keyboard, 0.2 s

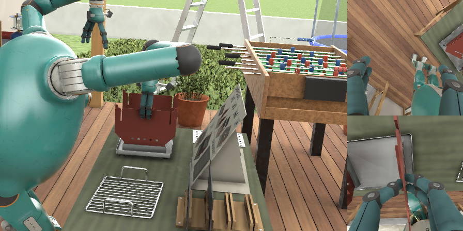R -60 548 1816, -5 100 4, -8 3 -100, 0, tips 0 -9 145, 12 6 146, -12 8 147. L -305 373 2229, 0 100 0, 67 0 -74, 126, tips 0 75 145, 12 -74 147, -12 -74 147. Base. Camera 708, 2 29 96, 100 -7 0

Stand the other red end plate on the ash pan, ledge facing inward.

R> d1 r4 s1 e1 l1 z4 thumb 0 -3 0 index 0 3 0 middle 0 3 0
